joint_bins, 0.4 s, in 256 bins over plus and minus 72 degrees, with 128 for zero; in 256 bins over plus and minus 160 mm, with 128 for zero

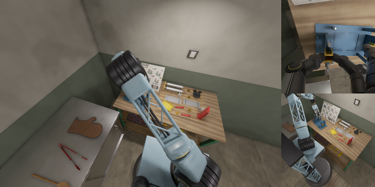R joints -63 52 -31 80 26 58 129, 630 549 1044, 0 -7 -100, -21 -97 7, 12, tips 0 -19 176, 30 95 177, 0 17 178, -30 95 177. Torso joints 631. Base. Head 17 52. Camera 12 249 1774, 59 17 -79, 29 -96 1

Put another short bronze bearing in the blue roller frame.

129 133 130 129 130 122 127 0 128 128 128 128 128 128 128 128 128 128 128 128 128 128 128 128 128 128
